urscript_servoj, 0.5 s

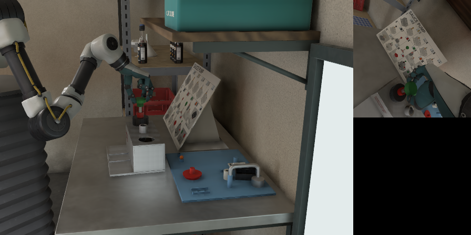R joints 3 21 134 3 -100 20, 396 -328 196, 2 -12 -99, 97 -25 5, 30, tips 7 22 123, 28 64 125, 7 71 126, -10 43 56, -22 42 50. Torso joints 394. Base. Camera -487 -1278 517, 72 63 -29, 66 -75 0
servoj([0.0590, 0.3740, 2.3362, 0.0568, -1.7403, 0.3574])
rq_move(174)
set_thumb([0.007, 0.022, 0.123])
set_index([0.028, 0.064, 0.125])
set_middle([0.007, 0.071, 0.126])
set_ring([-0.010, 0.043, 0.056])
set_little([-0.022, 0.042, 0.050])
set_torso([0.394])
set_base([0.000, 0.000, 0.0000])

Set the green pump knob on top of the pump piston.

servoj([0.0252, 0.3736, 2.3060, 0.0579, -1.6946, 0.3636])
rq_move(210)
set_thumb([0.022, 0.076, 0.094])
set_index([0.020, 0.039, 0.113])
set_middle([0.005, 0.041, 0.111])
set_ring([-0.010, 0.043, 0.055])
set_little([-0.022, 0.042, 0.051])
set_base([0.000, 0.000, -0.0001])
